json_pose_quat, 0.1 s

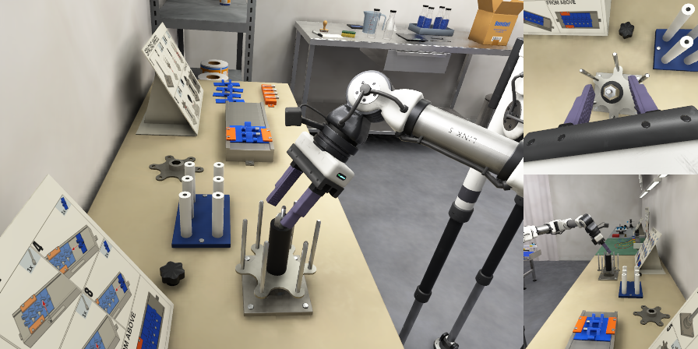R 779 -8 176, 57 -1 -82, -1 -100 1, 52. Camera 1017 438 546, -34 -78 -52, -93 36 7
{"arm": {"position": [0.779, -0.008, 0.176], "rotation": [0.004, 0.955, -0.003, 0.298], "gripper": 0.052}}

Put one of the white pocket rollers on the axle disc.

{"arm": {"position": [0.791, -0.038, 0.215], "rotation": [0.005, 0.953, -0.015, 0.302]}}
